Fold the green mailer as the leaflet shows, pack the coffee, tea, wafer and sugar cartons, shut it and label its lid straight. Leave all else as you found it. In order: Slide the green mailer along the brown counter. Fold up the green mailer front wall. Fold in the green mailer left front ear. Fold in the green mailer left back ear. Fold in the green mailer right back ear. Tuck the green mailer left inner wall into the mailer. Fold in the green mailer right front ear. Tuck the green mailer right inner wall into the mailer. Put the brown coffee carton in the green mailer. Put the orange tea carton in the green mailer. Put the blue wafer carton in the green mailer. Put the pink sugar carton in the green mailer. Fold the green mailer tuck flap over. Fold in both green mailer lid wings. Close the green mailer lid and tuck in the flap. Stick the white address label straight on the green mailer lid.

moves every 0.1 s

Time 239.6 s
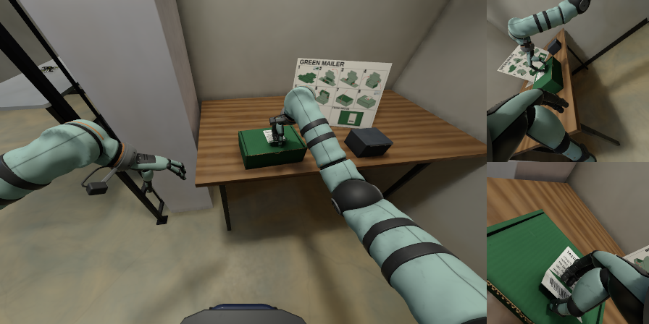C547 R532602376503599484481517597030t512515605i518556605m504557605e561579296 L445594319500600500414500450080t513507604i518414605m503415605e372561258 E500534

Rt503528492i499483494m500491497
Rt502521493i499488495
Rt502513496i500493497m500499499
R502502498t500493503i500507502m500511502
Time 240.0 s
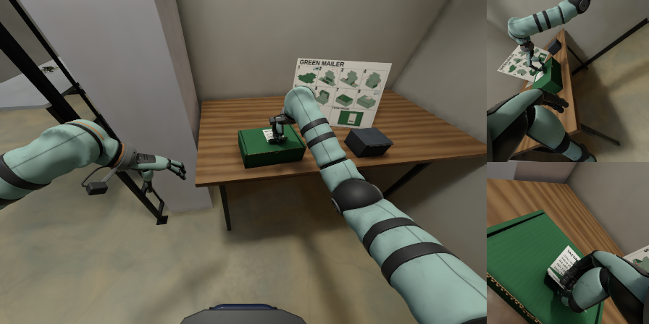C547 R532601376503599484481516597005t513533600i517549603m504551603e561579297 L445594319500600500414500450080t513507604i518414605m503415605e372561258 E500534

R502502496t500475505i501523503m500518503
R502502495501501500500t499471503i501528502m500523502
R501499496t499472501i500524500
R502500495501500500500t499474498i500524499m500517500
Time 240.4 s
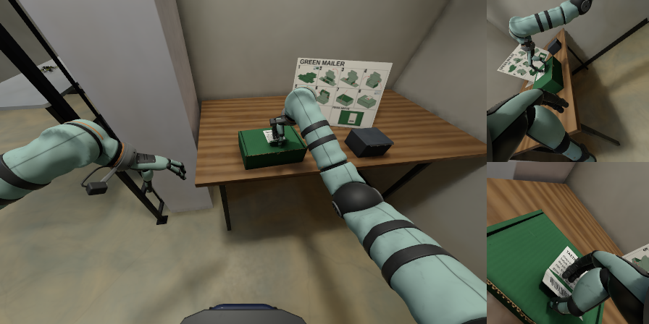C547 R532601375503599485482515597046t513510605i518566605m504569605e561581295 L445594318500600500414500450080t513507604i518414605m503415605e372561258 E500534

R502501496t500489499i500520498m500513500
R502502497500500500500t500499500i500514498m500509500
R502502497501500500500t500505501
R502501497
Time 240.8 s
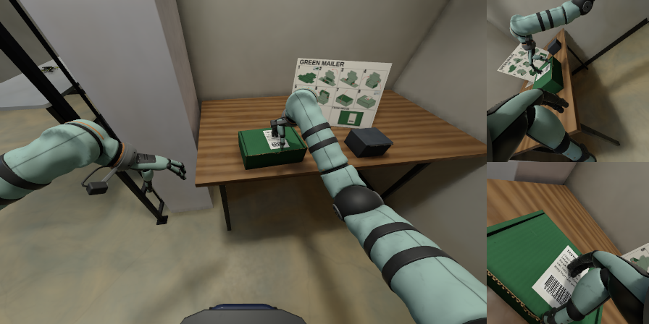C547 R532601374503599487481513597070t513499604i518586604m504578604e563583295 L445594319500600500414500450080t513507604i518414605m503415605e373561258 E500534

R502501497i500493501
R502501496500500501500i500491502
R502501496i500491502m499502501
R501501496500500500500
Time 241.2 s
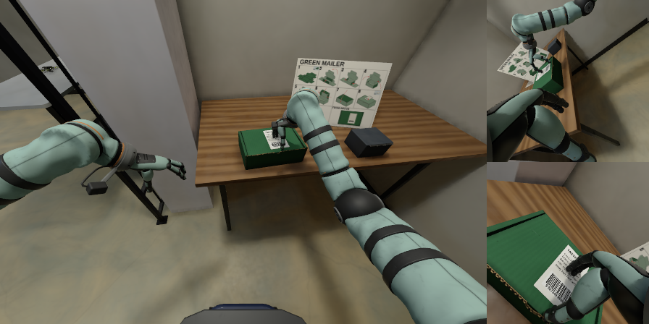C547 R532601373502599488481512597066t512502605i518579605m504582605e563585294 L445594319500600500414500450080t513507604i518414605m503415605e372561258 E500534

R501501497500500500500m499499501
Rm500497501
R502501498m500495501
Rm500494501
Rm500493501
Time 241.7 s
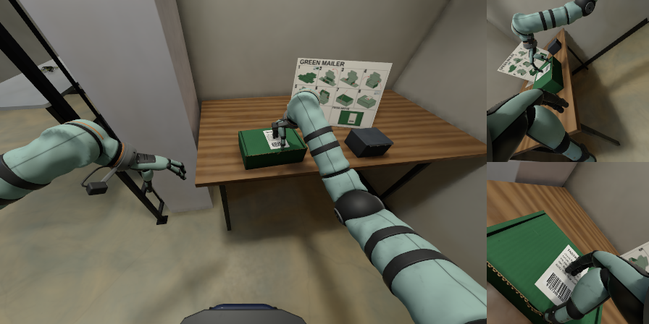C547 R532601372502599489481511598065t512502605i518577606m503582605e564585293 L445594319500600500414500450080t513507604i518414605m503415605e373561258 E500534

R501501499500500500500t500504500i500496500
R501501500501500500500t500510500i500490500m500490500
R501501500t500511500i500489500m500488500
R501501500501500501500t500510500i500489500m500488500
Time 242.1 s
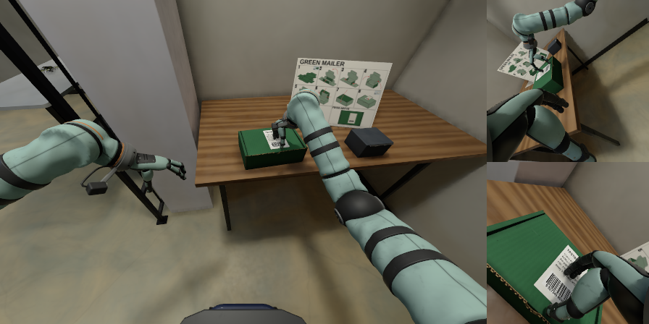C547 R532602373502599490481510598049t513509605i517569606m503573605e564586293 L445594318500600500414500450080t513507604i518414605m503415605e372561258 E500534

R501500501502500501500t500510500i500488500m500488500
R502499501t500510500i500487500m500488500
R501499500503500500500t500510500i500487500m500488500
R501500500507500501500t500511500i500493500m500488500
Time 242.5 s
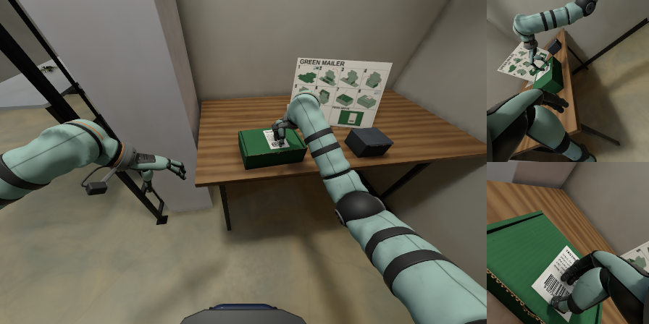C547 R532602374502600493481507598024t513520605i517555606m503559605e564586292 L445594318500600500414500450080t513507604i518414605m503415605e372561258 E500534

R501501500509500502500t500502499i500496499m500499499
R501501500509500502500t501510497i500491497m500497498
R501501500507500502500t502519493i499486495m500494497
R500500501t503526489i499483493m500490497
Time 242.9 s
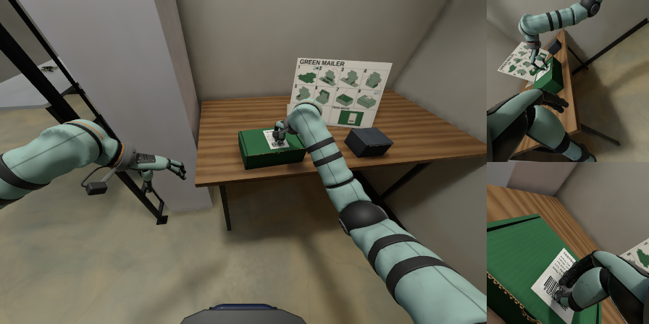C547 R532603375499600506481494598005t513531603i517545603m503553604e567591289 L445594318500600500414500450080t513507604i518414605m503415605e372561258 E500534

R500499502t502520492
R500498503t502514493i500490495
R500498502t501490504i502505502m500505503
R500498502t502500501i501499500m500502502
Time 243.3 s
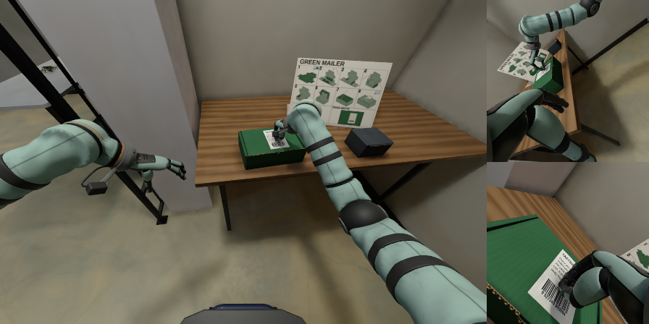C547 R532603376498600506481494598000t512538601i517544603m503546602e567590290 L445594318500600500414500450080t513507604i518414605m503415605e372561258 E500534

R500498502t501491504i501506502m500503503
R500498502t500495502m500501501
R500498501
R500499501t500495501
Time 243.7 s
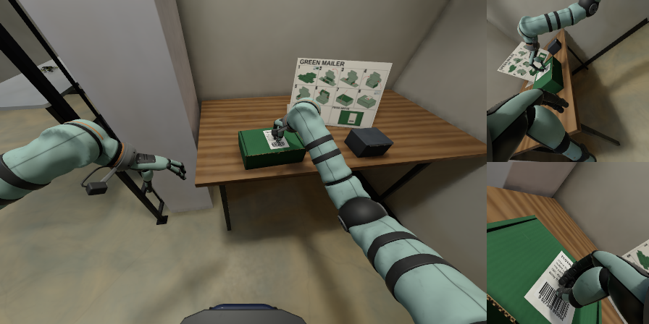C547 R532603378499600506481494598005t513532604i518549605m503549605e566589291 L445594318500600500414500450080t513507604i518414605m503415605e372561258 E500534

R501499502
R501499502501500500500t500496501
hold
R501500500
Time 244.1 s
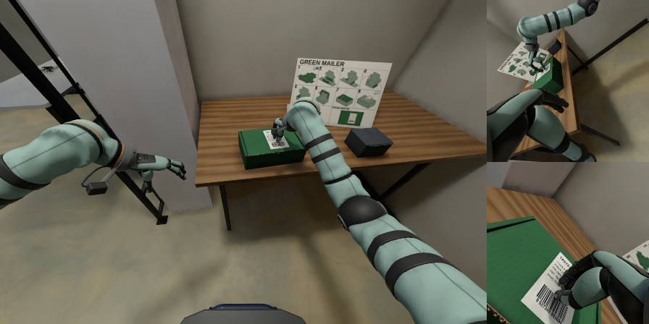C547 R532602379499600507481493598010t513528605i518550605m503550605e566588291 L445594319500600500414500450080t513507604i518414605m503415605e372561258 E500534

hold
hold
R500500501t500497500i500503500m500503500
R500500502499500500500t500490500i500509500m500509500
R500501502498500500500t500484499i500514500m500514500
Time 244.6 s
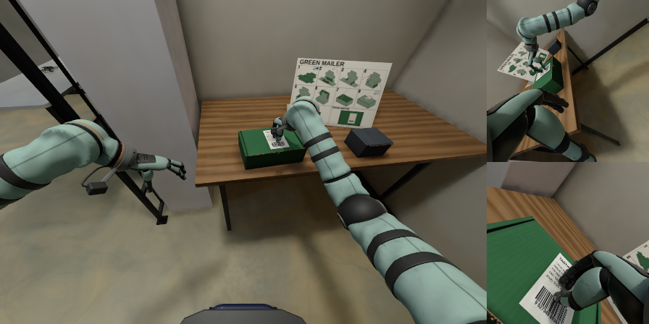C547 R531602380499600506481494598015t513525605i518552605m503552605e565587292 L445594319500600500414500450080t513507604i518414605m503415605e372561258 E500534

R500501502t500477499i500517500m500517500
R501500502499500499500t501471498i500517500m500518500
R501500502499500499500t501473497i500512500
R501500502t501480497i500507500
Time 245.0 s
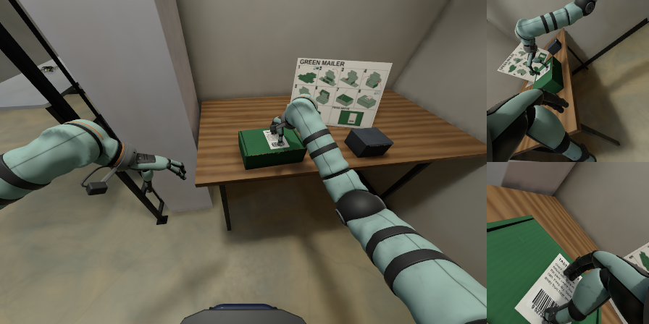C547 R531602381500600504481496598061t513498603i518571605m503572605e564585293 L445594318500600500414500450080t513507604i518414605m503415605e372561258 E500534

R500500502t501501501i500505500
R500500502t499510502i500504499m500502500
R500500502t499512502
R500499502t499508501i500503500
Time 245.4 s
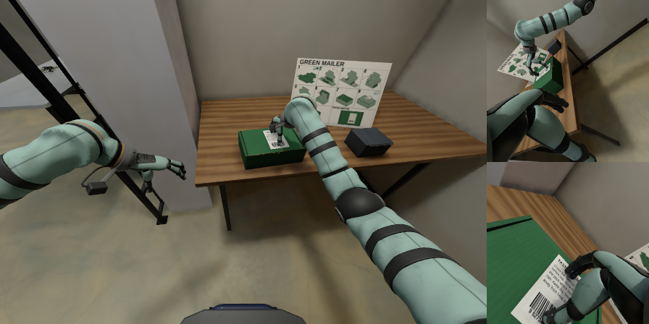C547 R531603382500600504481496598062t513500604i518575605m503574605e564584294 L445594319500600500414500450080t513507604i518414605m503415605e372561258 E500534

R500499502t500503501i500500501m500501501
R501499502t500507501i500494501m500498501
R501499502t500512500i500491500m500496500
R500500502t501517499i499488499m500495499
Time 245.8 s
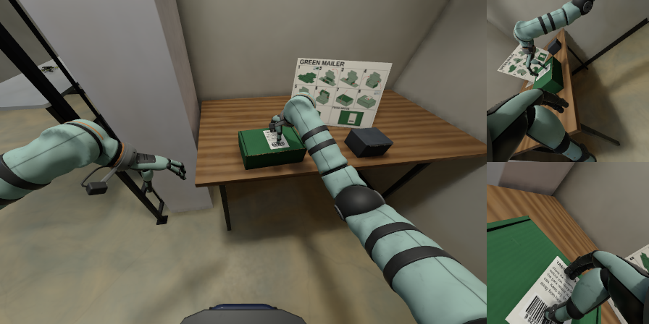C547 R531602384500600504481496598055t513505605i518572606m503572605e563583295 L445594319500600500414500450080t513507604i518414605m503415605e372561258 E500534

R500500502t501516499m500496499
R500500502t501509499i500498500m500499500
R500500502t500489500i501510500m500505501
R501500501500500500500t499484500
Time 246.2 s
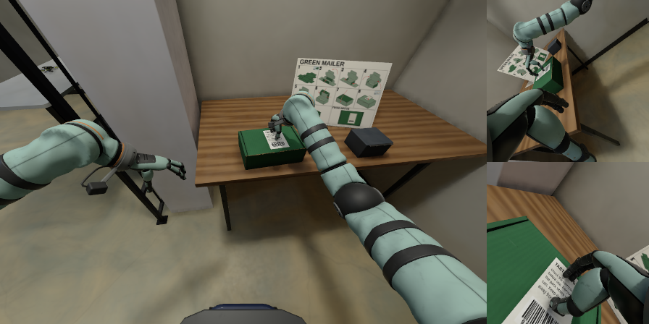C547 R530602385500600504481496598040t513515604i518566605m503570605e562581295 L445594319500600500414500450080t513507604i518414605m503415605e372561258 E500534

R501500499t499483500i500509500
Rt499488499m500503500
Rt500497500i500501500
Rt500503500m500503500
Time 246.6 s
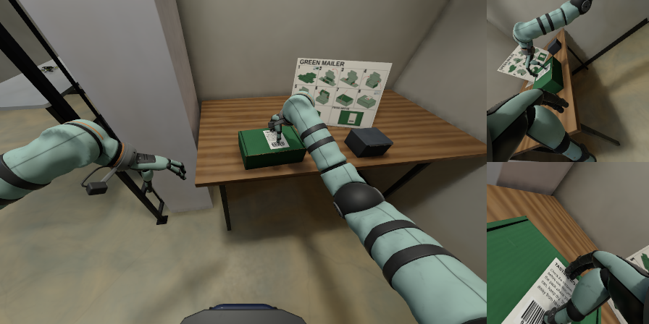C547 R530602385500600504481496598063t512499604i518575605m503573605e562581295 L445594318500600500414500450080t513507604i518414605m503415605e372561258 E500534

R501498499
R501497499t500504500m500504501
R500495499
R500494498m500500501
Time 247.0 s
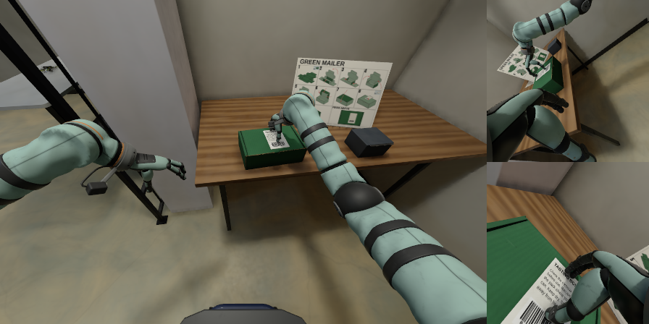C547 R530602385500600503481497598060t512503604i518575605m503576605e562581295 L445594318500600500414500450080t513507604i518414605m503415605e372561258 E500534

R501493498m500498500
R501492498
R501485498
R503478496
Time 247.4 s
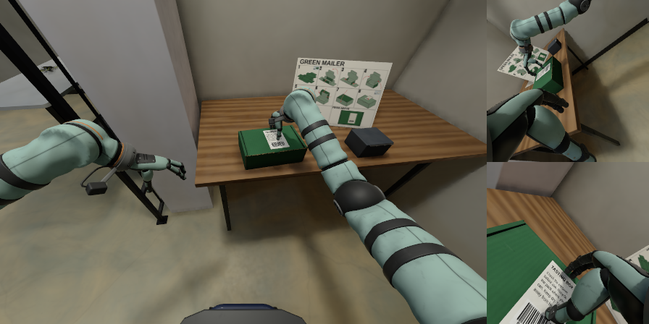C547 R530598385500600504481496598059t512504604i518575605m503575606e562579296 L445594318500600500414500450080t513507604i518414605m503415605e372561258 E500534

R509478487503498501500
R515482478505496502500
R522487469507495503500
R526489463508494503500
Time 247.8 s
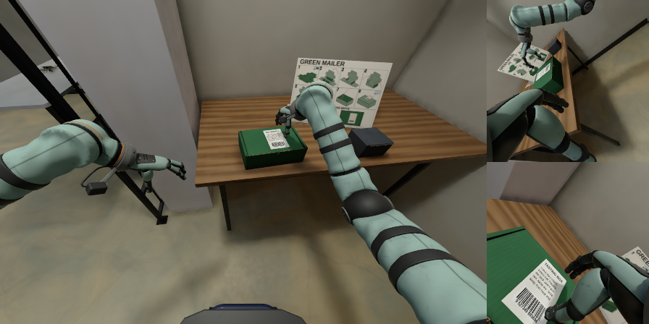C547 R536590377497599511476489596059t513504604i518575605m503575606e570587292 L445594318500600500414500450080t513507604i518414605m503415605e372561258 E500534

R527490461509493503500
R527491462509493503500
R527491462508493503500
R527490461508493503500
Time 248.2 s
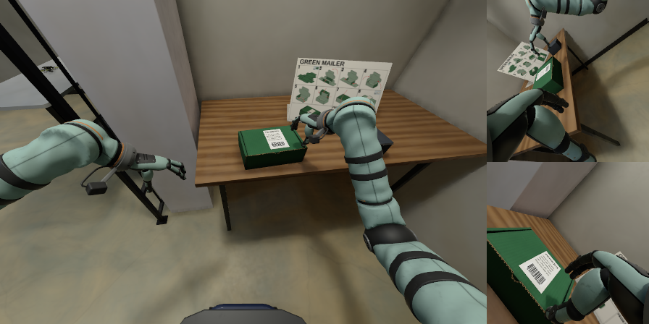C547 R547586361491596525467474591059t512504604i518575605m503575606e583598279 L445594318500600500414500450080t513507604i518414605m503415605e372561258 E500534

R527490461509493503500
R525491464508493503500
R516495477504495502500
R506498492
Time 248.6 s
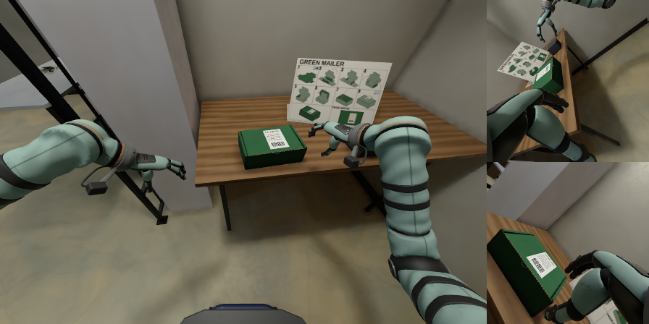C547 R556583348485593534461462584059t512504604i518575605m503575606e593604267 L444593319500600500414500450080t513507604i518414605m503415605e372561258 E500534

hold
hold
hold
hold
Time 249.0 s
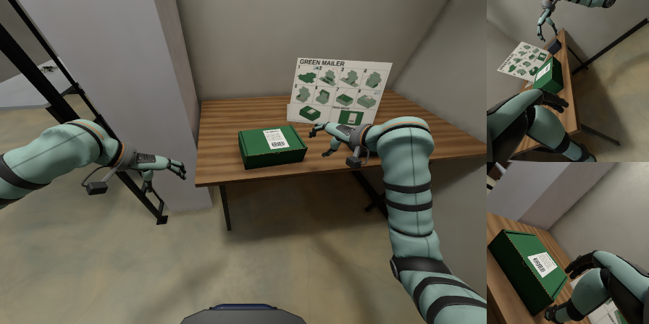C547 R557583347484593534460463584059t512504604i518575605m503575606e594604267 L445594319500600500414500450080t513507604i518414605m503415605e372561258 E500534

hold
hold
hold
hold
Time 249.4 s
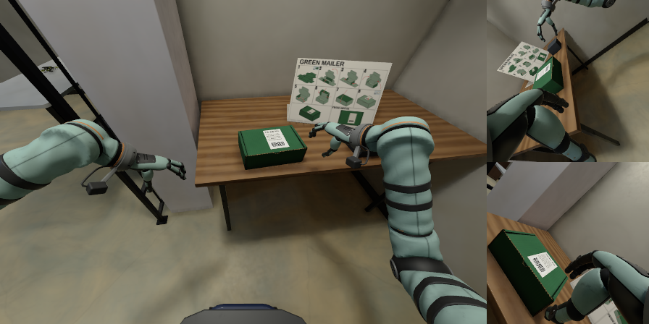C547 R557583347484593534460463584059t512504604i518575605m503575606e594604267 L444594319500600500414500450080t513507604i518414605m503415605e372561258 E500534

hold
hold
hold
hold
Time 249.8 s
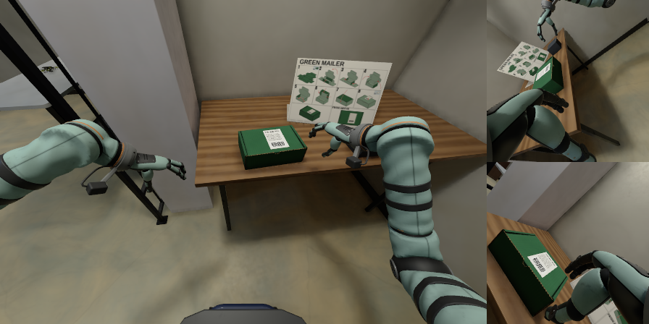C547 R557583347484593534460463584059t512504604i518575605m503575606e594604267 L444594319500600500414500450080t513507604i518414605m503415605e372561258 E500534

done
